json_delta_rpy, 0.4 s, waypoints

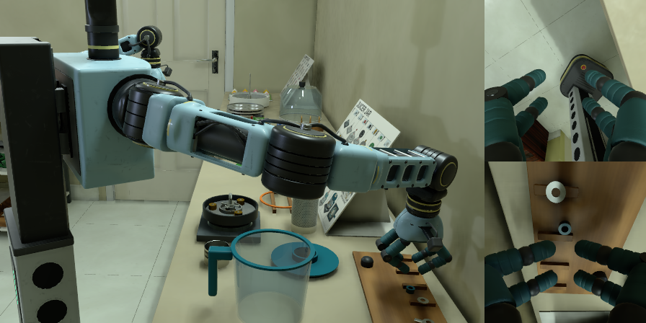R 502 -454 44, 4 9 -99, -87 50 1, 16, tips 19 -16 109, 19 16 109, -19 16 109, -19 -16 109. L 289 391 216, 0 0 -100, 47 -88 0, 42, tips 18 29 131, 19 -29 131, -19 -29 131, -19 29 131. Base. Camera -199 -992 521, 48 82 -31, 87 -50 2

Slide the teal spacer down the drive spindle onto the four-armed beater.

{"right": {"position": {"x": 0.0, "y": 0.6, "z": -36.2}, "rotation": {"roll": -0.2, "pitch": -0.2, "yaw": -0.1}, "thumb": {"thumb_x": 0.0, "thumb_y": -0.1, "thumb_z": 0.1}, "index": {"index_x": 0.0, "index_y": 0.4, "index_z": 0.5}, "middle": {"middle_x": 0.0, "middle_y": 0.5, "middle_z": -0.1}, "ring": {"ring_x": 0.0, "ring_y": -0.5, "ring_z": 0.4}}, "left": {"position": {"x": -0.1, "y": 0.2, "z": -0.1}, "rotation": {"roll": -0.1, "pitch": 0.0, "yaw": 0.0}, "grip": 0.38, "thumb": {"thumb_x": 0.1, "thumb_y": 0.0, "thumb_z": 0.1}, "index": {"index_x": 0.0, "index_y": -0.2, "index_z": 0.2}, "middle": {"middle_x": 0.0, "middle_y": -0.6, "middle_z": 0.4}}, "base": {"forward": 0.1, "left": -0.1, "turn_left": 0.0}}
